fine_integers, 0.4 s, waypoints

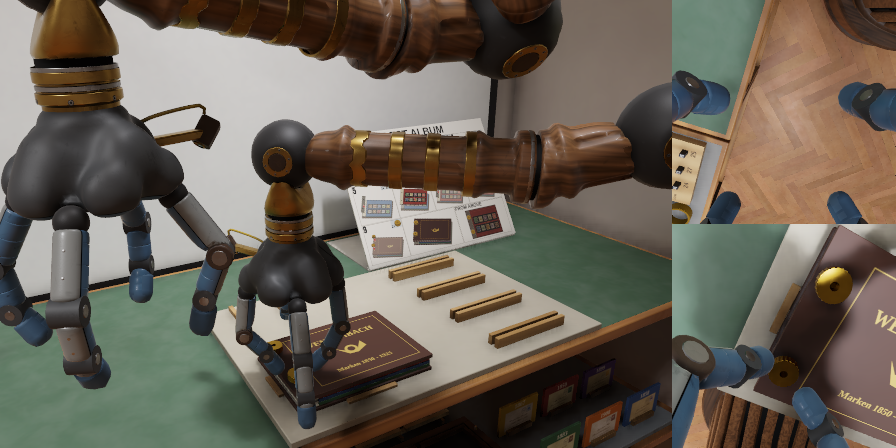R 493 204 74, 0 0 -100, -33 -95 0, 29, tips 0 -24 178, 129 0 171, -1 24 179, -118 0 175. L 348 429 269, 0 -1 -100, -43 -90 1, 114, tips 0 67 179, 66 0 179, 0 -66 179, -66 0 179. Base. Camera -116 474 506, 82 -45 -34, -49 -87 -2
49340,20429,7372,-30971,5201,-32,2885,0,-2437,17841,12858,14,17134,-72,2408,17853,-11845,2,17545,34760,42883,26908,30589,-6839,-13,11377,0,6691,17893,6636,30,17855,14,-6647,17854,-6649,24,17864,0,0,0

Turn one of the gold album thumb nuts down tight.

49241,20430,8288,-31003,4950,-88,3690,0,-2824,17841,14358,14,16034,-47,2847,17878,-14206,2,16079,34716,42859,26924,30577,-6994,-17,11389,0,6714,17896,6672,30,17859,15,-6645,17861,-6647,24,17871,-1,-29,-2
